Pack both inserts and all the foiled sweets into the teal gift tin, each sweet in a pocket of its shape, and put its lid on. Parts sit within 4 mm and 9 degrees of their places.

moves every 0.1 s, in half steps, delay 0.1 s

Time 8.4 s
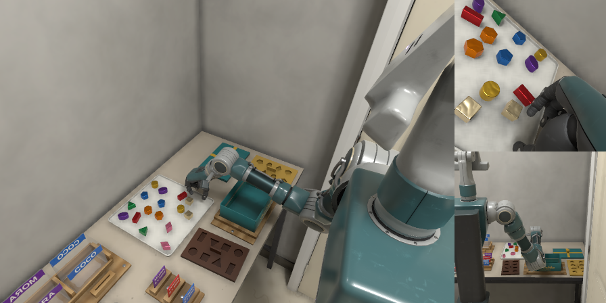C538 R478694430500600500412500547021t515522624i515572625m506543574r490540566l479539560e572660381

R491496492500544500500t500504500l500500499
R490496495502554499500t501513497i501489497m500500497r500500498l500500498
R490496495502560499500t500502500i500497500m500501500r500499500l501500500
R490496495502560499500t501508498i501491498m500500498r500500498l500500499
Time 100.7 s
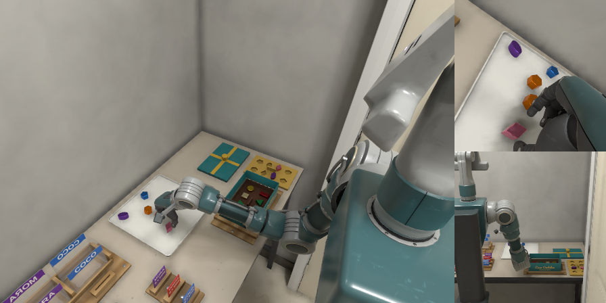C538 R457693398500600500423500564022t515521624i515573625m506543574r490540566l478539559e555664368

hold
hold
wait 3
R504498499
hold
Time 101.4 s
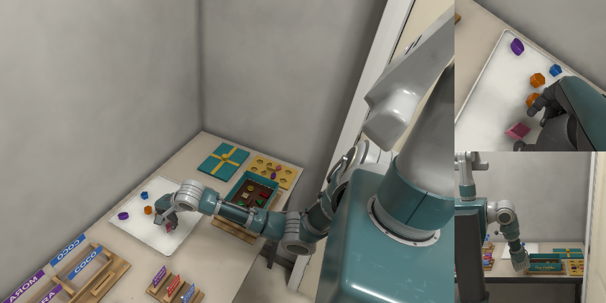C538 R456694398500600500423500564022t515521624i515573625m506543574r490540566l478539559e555664368

hold
hold
R501510497t500503500i500497500
R501520497t500505500i500495500
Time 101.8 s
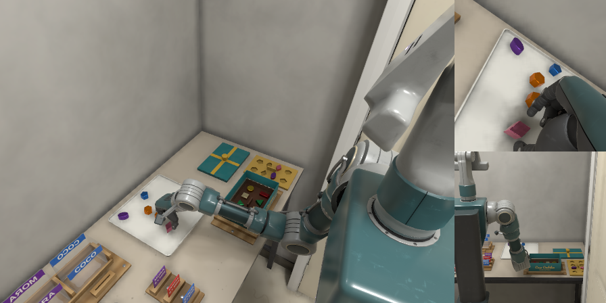C538 R457695398500600500423500564021t515522624i515573625m506543574r490540566l478539559e556664368

R501522497t500505500
R501516497t500505500i500495500
R501508497501500502500t500504500i500495500
R501502497t500504500i500495500
